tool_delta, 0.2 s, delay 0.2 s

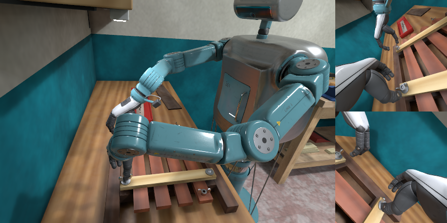R -136 406 571, -1 100 0, -96 -1 -29, 43, tips 14 18 124, 21 76 125, 4 76 125. L -102 409 383, 0 100 0, 58 0 -82, 43, tips 15 -18 124, 21 -76 125, 4 -76 125. Base. Camera 520, 4 47 88, 100 -8 0

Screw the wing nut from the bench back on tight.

R464450499500500495501t501500500i500500500m500500500 L538532497500500509501t500500500i500500500m500500500 B500500500
